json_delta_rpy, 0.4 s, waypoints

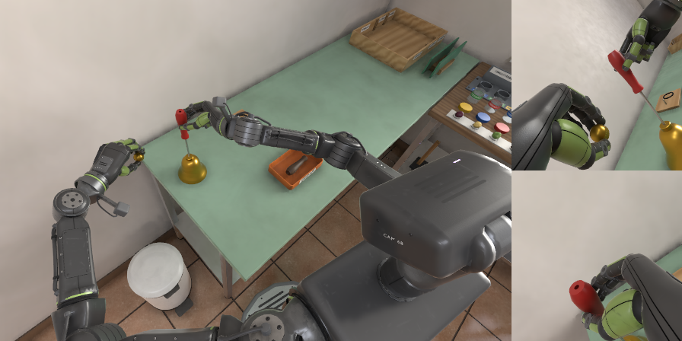R 642 134 258, 43 78 -46, 87 -49 0, 21, tips 15 27 125, 24 64 126, 6 63 125, -10 43 56, -22 42 51. L 614 288 212, 45 -51 -74, -50 54 -68, 18, tips 15 -30 124, 21 -63 125, 4 -63 125, -13 -57 122, -28 -59 109. Base. Camera 56 287 855, 47 -34 -82, -51 -86 7

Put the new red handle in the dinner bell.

{"right": {"position": {"x": 0.1, "y": 0.4, "z": -43.5}, "rotation": {"roll": 0.6, "pitch": 0.1, "yaw": 0.0}, "grip": 0.06, "thumb": {"thumb_x": 2.1, "thumb_y": 13.9, "thumb_z": -3.4}, "index": {"index_x": -1.4, "index_y": -8.3, "index_z": -2.0}, "middle": {"middle_x": -0.2, "middle_y": -4.8, "middle_z": -1.6}, "ring": {"ring_x": -0.2, "ring_y": 0.2, "ring_z": -0.1}, "little": {"little_x": 0.7, "little_y": -0.8, "little_z": 0.7}}, "left": {"position": {"x": -0.1, "y": 0.0, "z": 0.1}, "grip": 0.02, "thumb": {"thumb_x": -0.2, "thumb_y": -7.9, "thumb_z": -1.9}, "index": {"index_x": 0.2, "index_y": 4.3, "index_z": -0.9}, "middle": {"middle_x": 0.0, "middle_y": 4.0, "middle_z": -2.0}, "ring": {"ring_x": 0.0, "ring_y": 0.1, "ring_z": 0.0}, "little": {"little_x": 0.1, "little_y": 0.0, "little_z": 0.0}}}
